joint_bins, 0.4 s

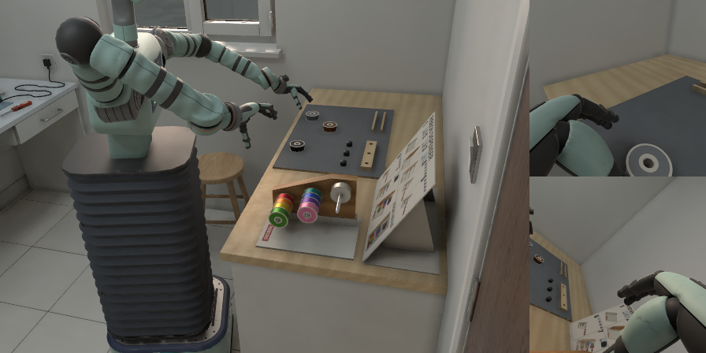R joints 8 137 -29 127 -113 -39 -121, 397 -302 340, 35 36 -87, 61 61 50, 81, tips 13 -10 103, 18 89 104, 3 90 105. L joints 35 73 -57 77 24 -28 145, 571 514 71, 59 -35 -73, -50 -87 1, 81, tips 13 10 103, 18 -87 105, 4 -88 106. Torso joints 292. Base. Camera 429 -1444 875, -2 86 -51, 100 -1 -5

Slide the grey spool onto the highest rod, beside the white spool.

128 128 128 128 128 128 128 255 128 128 128 128 128 128 128 128 128 129 125 128 125 127 129 127 255 128 124 128 128 130 128 128 130 128 128 128 128 128
